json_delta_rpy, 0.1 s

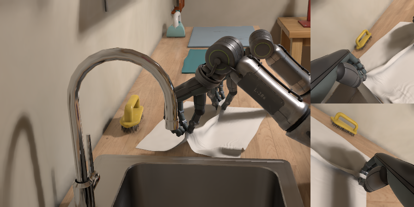R 636 -318 16, 2 -1 -100, 95 -31 2, 0, tips 19 51 145, 25 68 148, 5 68 148, -15 67 145, -33 69 130. L 729 -5 71, 0 0 -100, -89 46 0, 0, tips 19 -52 146, 25 -67 148, 5 -69 148, -15 -65 145, -33 -67 130. Camera 653 1013 527, 15 -92 -35, -99 -14 -4

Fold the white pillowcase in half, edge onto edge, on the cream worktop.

{"right": {"thumb": {"thumb_x": 0.0, "thumb_y": 1.6, "thumb_z": -0.6}}}
